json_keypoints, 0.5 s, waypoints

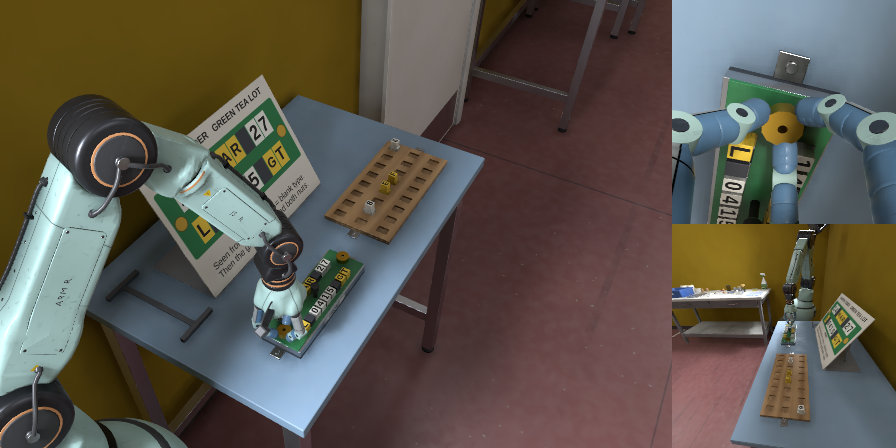R -71 -432 48, 1 0 -100, 100 -6 1, 21, tips 0 -19 146, 16 8 147, -16 10 146. Base. Camera -630 26 1049, 48 -52 -71, -74 -68 0
{"arm": {"points": [-72.1, -432.2, 167.6, -91.9, -430.7, 47.5, -50.9, -433.0, 47.7], "thumb": [0.0, -18.9, 145.9], "index": [15.6, 7.9, 146.6], "middle": [-16.3, 10.1, 146.1]}, "base": [0.0, 0.0, 0.000]}

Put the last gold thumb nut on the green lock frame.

{"arm": {"points": [-70.7, -434.2, 168.2, -75.0, -421.2, 48.3, -64.9, -445.2, 48.1], "thumb": [0.0, -8.3, 140.5], "index": [-0.6, 1.2, 138.2], "middle": [-1.3, 0.4, 137.7]}, "base": [-0.2, -0.1, 0.000]}
